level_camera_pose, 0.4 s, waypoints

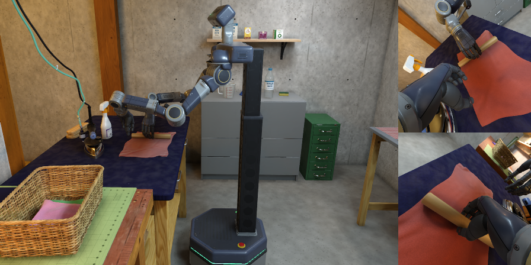R -289 627 1808, 0 100 0, -1 0 -100, 26, tips 15 23 125, 22 65 125, 4 64 125, -12 64 121, -28 61 109. L -381 534 1619, 1 100 3, -4 3 -100, 49, tips 15 -15 124, 21 -79 125, 3 -79 125, -13 -79 122, -27 -82 109. Base. Camera 1511, 0 32 95, 100 0 0
R428657702500600500499500400026t500500500i500500500m500500500r500500500l500500500 L405633655501600503496503400049t500500500i500500500m500500500r500500500l500500500 B500500500

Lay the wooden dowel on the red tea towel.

R428657702500600500498500400013t499522494i499490497m501493497r500497499l500501500 Lm500501500r500502500 B499500500
